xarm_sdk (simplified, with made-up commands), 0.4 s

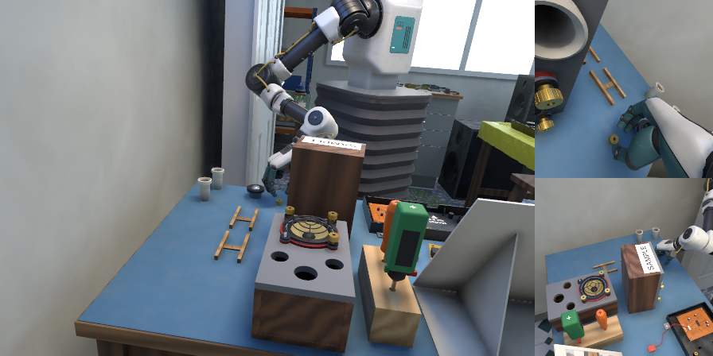R 166 -465 46, 0 1 -100, -18 -98 -1, 26, tips 15 26 124, 24 67 125, 6 67 125, -10 40 66, -21 39 60. Base. Camera 986 -962 456, -82 45 -36, 46 89 7
arm.set_servo_cartesian([165.8, -465.4, 45.8, -179.7, 0.0, -10.3])
arm.set_gripper_position(227)
arm.move_thumb(15.2, 26.4, 124.0)
arm.move_index(23.7, 67.0, 125.2)
arm.move_middle(6.0, 67.1, 125.3)
arm.move_ring(-10.1, 39.9, 65.9)
arm.move_little(-21.1, 38.9, 59.6)
base.move(0.0, 0.0, 0.0)

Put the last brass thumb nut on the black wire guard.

arm.set_servo_cartesian([164.8, -464.6, 20.4, -179.7, 0.0, -10.4])
arm.set_gripper_position(228)
arm.move_thumb(15.1, 26.7, 124.1)
arm.move_index(23.7, 66.6, 125.1)
arm.move_middle(6.1, 66.5, 125.3)
arm.move_ring(-10.2, 39.9, 65.7)
arm.move_little(-20.8, 38.9, 59.6)
base.move(0.1, 0.0, 0.0)
